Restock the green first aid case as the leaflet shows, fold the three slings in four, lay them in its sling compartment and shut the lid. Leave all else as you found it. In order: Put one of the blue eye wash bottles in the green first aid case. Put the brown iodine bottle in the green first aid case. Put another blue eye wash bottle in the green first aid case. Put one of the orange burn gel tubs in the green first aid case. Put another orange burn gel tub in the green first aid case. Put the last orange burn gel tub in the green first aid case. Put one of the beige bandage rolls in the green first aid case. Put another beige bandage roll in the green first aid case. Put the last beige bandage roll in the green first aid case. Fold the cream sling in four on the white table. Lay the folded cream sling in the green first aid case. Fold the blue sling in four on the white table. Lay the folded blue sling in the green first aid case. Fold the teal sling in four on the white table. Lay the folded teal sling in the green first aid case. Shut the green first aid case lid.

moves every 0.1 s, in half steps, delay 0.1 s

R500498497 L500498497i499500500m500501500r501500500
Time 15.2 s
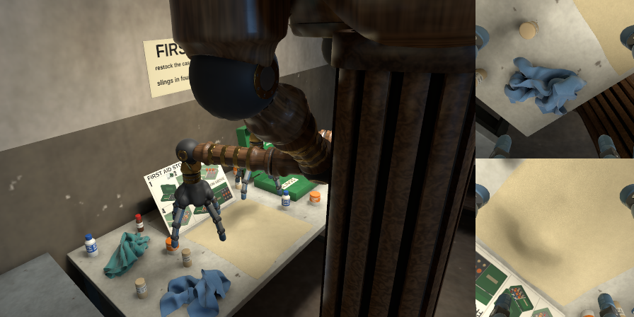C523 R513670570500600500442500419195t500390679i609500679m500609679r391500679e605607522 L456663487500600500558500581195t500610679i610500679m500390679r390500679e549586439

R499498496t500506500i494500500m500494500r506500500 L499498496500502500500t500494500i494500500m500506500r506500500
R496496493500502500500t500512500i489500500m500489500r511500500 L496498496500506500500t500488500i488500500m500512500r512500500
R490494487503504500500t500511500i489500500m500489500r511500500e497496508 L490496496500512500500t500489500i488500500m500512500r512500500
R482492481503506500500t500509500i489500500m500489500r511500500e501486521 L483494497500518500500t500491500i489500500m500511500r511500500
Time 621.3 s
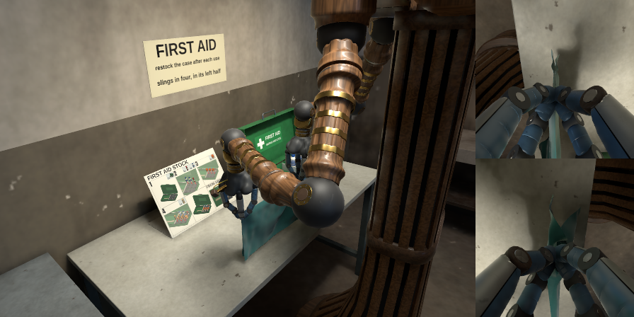C523 R558658566495600494505495400000t500492679i510501681m503512678r489500679e637602640 L495658497505600506400505496001t500510680i510500680m501490679r489502679e538590400

hold
hold
hold
Le514514511
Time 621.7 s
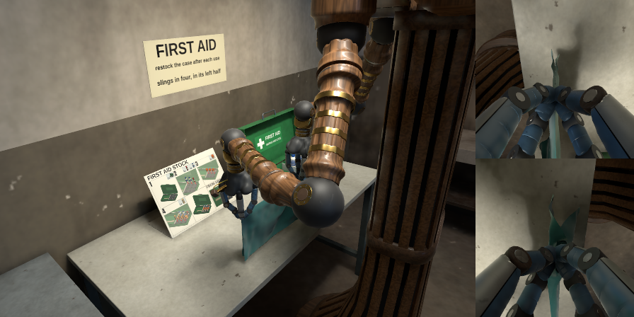C523 R558658566495600494505495400000t500492679i510501681m503512678r489500679e637602640 L495658497505600506400505496001t500510680i510500680m501490679r489502679e538590400

Le532530521
Le539536529
Le539538531
L504498501e538536533
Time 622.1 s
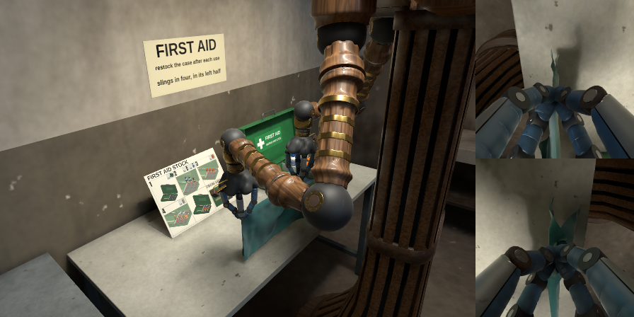C523 R558658566495600494505495400000t500492679i510501681m503512678r489500679e637602640 L495658497505600506400505496001t500510680i510500680m501490679r489502679e544595403

Le537534534
Le535532536
Le535530536
Le534528537
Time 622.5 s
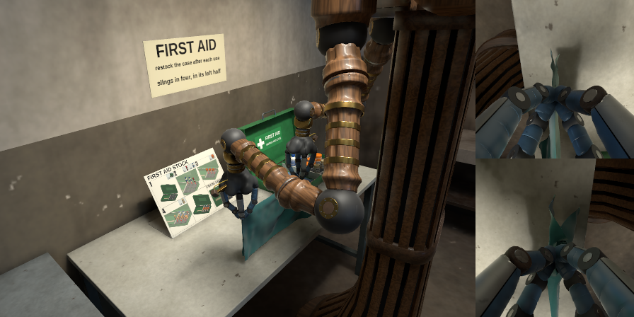C523 R558658566495600494505495400000t500492679i510501681m503512678r489500679e637602640 L495658497505600506400505496001t500510680i510500680m501490679r489502679e553603410

R503500500 Le531526537
Le529526538
Le529524538
Le528522540
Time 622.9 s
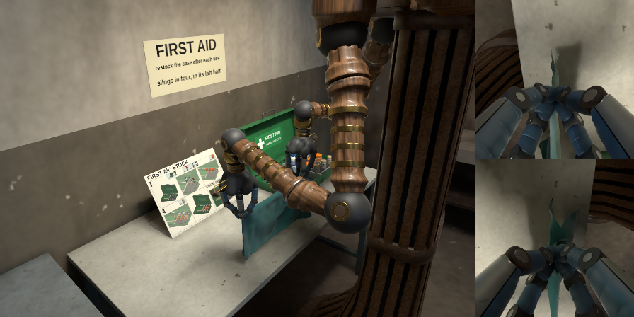C523 R558658566495600494505495400000t500492679i510501681m503512678r489500679e637602640 L495658497505600506400505496001t500510680i510500680m501490679r489502679e561608418

Le525522540
Le524520538
Le524518538
Le521516538
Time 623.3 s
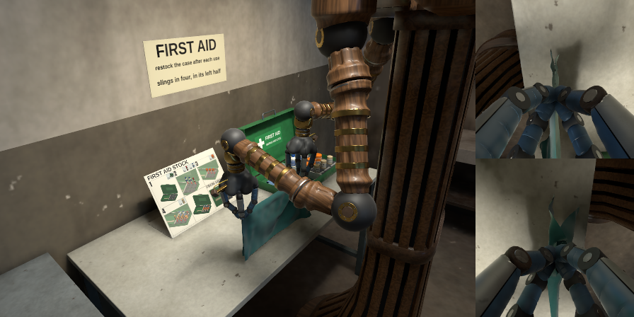C523 R558658566495600494505495400000t500492679i510501681m503512678r489500679e637602640 L495658497505600506400505496001t500510680i510500680m501490679r489502679e567613426

Le520516537
Le518516538
Le517514537
Le515512535
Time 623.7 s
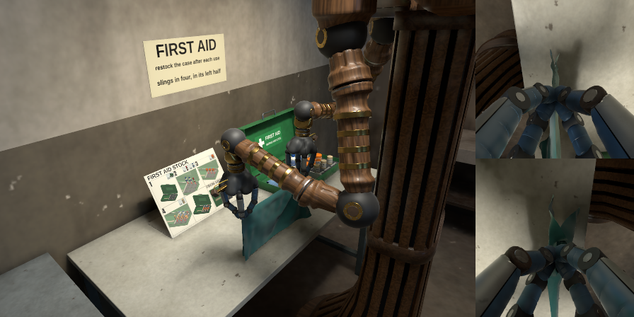C523 R558658566495600494505495400000t500492679i510501681m503512678r489500679e637602640 L495658497505600506400505496001t500510680i510500680m501490679r489502679e573616433

Le515510535
Le514510534
Le513508533
Le513508533
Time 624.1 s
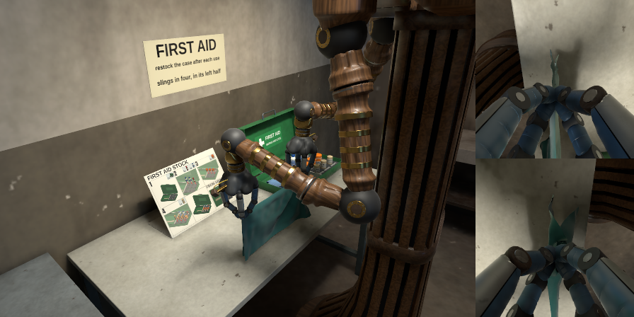C523 R558658566495600494505495400000t500492679i510501681m503512678r489500679e637602640 L495658497505600506400505496001t500510680i510500680m501490679r489502679e577619440

Le511508531
Le510506530
R500502500 L500500500
R499506504 L497506503499500499500
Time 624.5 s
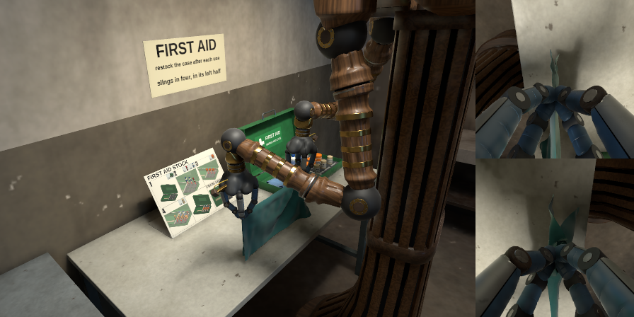C523 R558658566495600494505495400000t500492679i510501681m503512678r489500679e637602640 L495658497505600506400505496001t500510680i510500680m501490679r489502679e580620447

R494514508499500499500 L494514506
R490520510 L489520508499500499500
R486524514499500499500 L483524514497500500500
R483526520499500499500 L481526518497500500500
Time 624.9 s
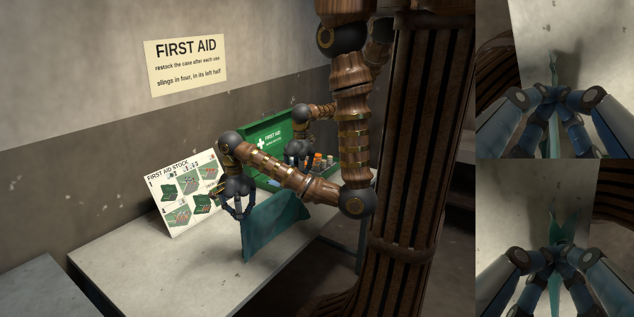C523 R556662568496600494505494400000t500492679i510501681m503512678r489500679e637601641 L493662499506600505400506496001t500510680i510500680m501490679r489502679e578621449

R480526522499500499500e500502497 L479524521499500499500
R477524522499500499500 L477522522499500499500
R477524522499500499500 L477522522499500499500
R477524522496500499500 L476522521496500499500
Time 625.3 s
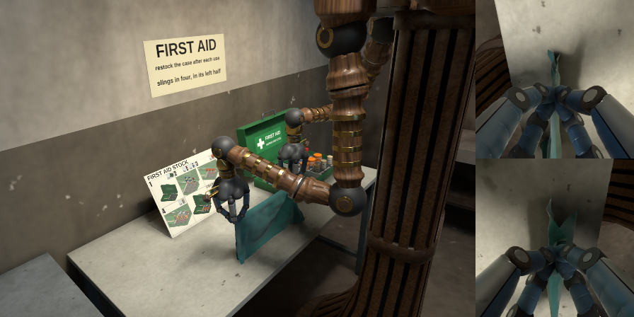C523 R552667572498600493505493400000t500492679i510501681m503512678r489500679e636602640 L488667503508600503400508496001t500510680i510500680m501490679r489502679e573622455

R476524524496500499500 L476522521496500499500
R477524525497500497500 L476522524499500499500
R479524524 L476524524499500499500
R479524521499500499500e490504493 L477524522496500499500
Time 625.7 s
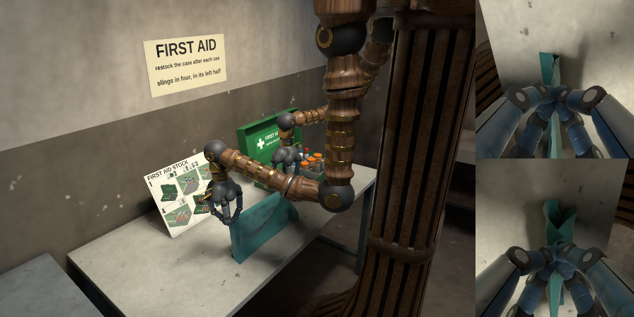C523 R545674578500599490504490401000t500492679i510501681m503512678r489500679e634601640 L482673509510599501401510496001t500510680i510500680m501490679r489502679e567624463

R477524522497500497500 L479524521496500499500
R477526522 L479524521499500499500
R477526522497500500500 L476526521499498499500
R479526521496500499500 L477526522496500499500
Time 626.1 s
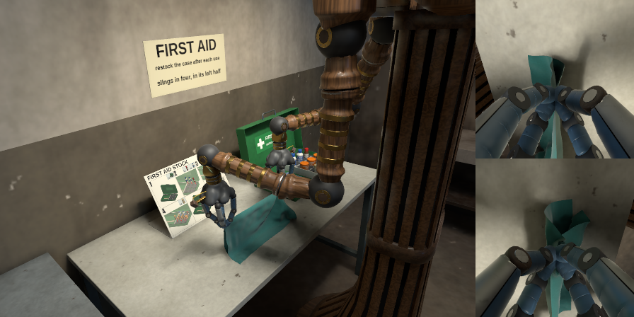C523 R540680583503599488504488401000t500492679i510501681m503512678r489500679e631602639 L476679514512599499401512496001t500510680i510500680m501490679r489502679e562624471

R479526521 L479524521496500499500
R480526522499500499500 L479524521
R477526522499500499500 L477526520499500499500
R477526522499502499500 L477526522497500497500
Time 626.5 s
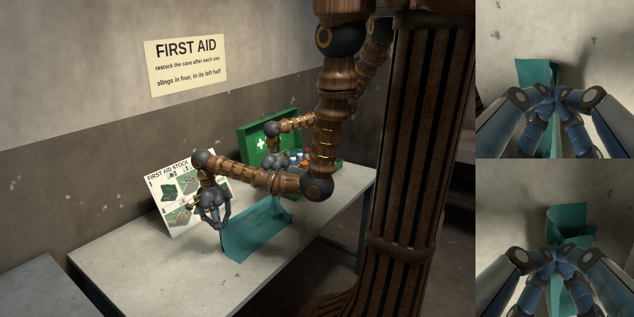C523 R535685588504599486504486401000t500492679i510501681m503512678r489500679e627602639 L471685518514599497401514495001t500510680i510500680m501490679r489502679e557624479

R479526521499500499500 L477524522
R477526522499500499500 L477524522497500500500
R479526521497500497500 L479526521496500499500
R479526521 L477526522
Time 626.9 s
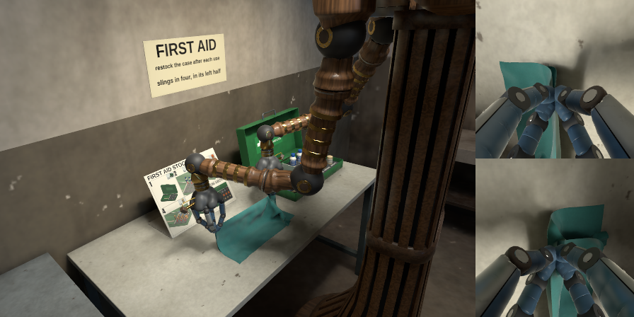C523 R529692593507598484503484401000t500492679i510501681m503512678r489500679e622602638 L465692524517598494402517495001t500510680i510500680m501490679r489502679e551622488

R477524522499500499500 L477524522497500500500
R477524522 L477524520497500500500
R477526522497500500500 L477524522499500499500
R477526522497502500500 L477524522499500499500
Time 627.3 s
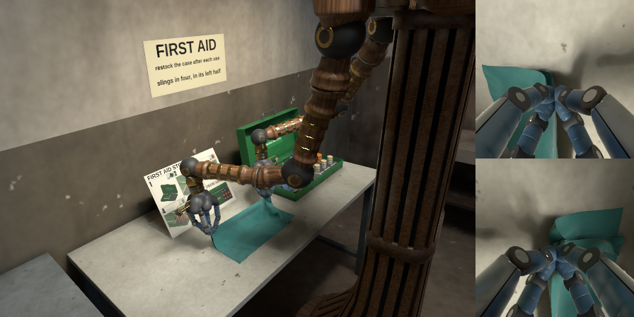C523 R524698598509598483503482402000t500492679i510501681m503512678r489500679e616602637 L460697528519598492402518494001t500510680i510500680m501490679r489502679e545620496

R477526522499502499500 L477524522
R479524521499500499500 L477526522497500500500
R477524522 L479526521
R477524522500500500500 L477524522500500500500
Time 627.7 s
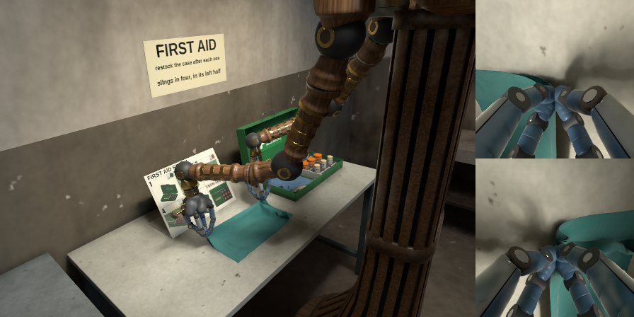C523 R519704603511597480503480402000t500492679i510501681m503512678r489500679e609601635 L455703533521597491402520494001t500510680i510500680m501490679r489502679e537617503

R480522520 L480522520500500500500
R484520518500500500500 L483518517
R489514514 L489512511
R493508507 L493506507499500501500
